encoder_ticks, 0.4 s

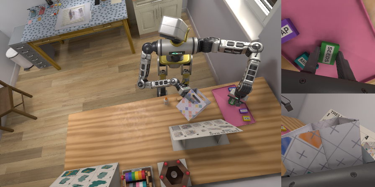R joints 44 15 -68 116 -20 -45 19, 461 123 157, 75 66 6, 46 -58 67, 80. L joints 114 74 -120 99 -85 82 -11, 414 412 29, 0 0 -100, -55 -84 0, 34. Torso joints 335. Base. Camera 894 -71 1178, -42 -17 -89, -7 98 -16
2552,2218,1280,3365,1818,1535,2262,80,3340,2892,679,3173,1083,2977,1926,34,335,0,0,2048

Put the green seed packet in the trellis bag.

2552,2217,1280,3365,1817,1535,2262,78,3365,2894,701,3172,1096,3023,1924,33,335,0,0,2048
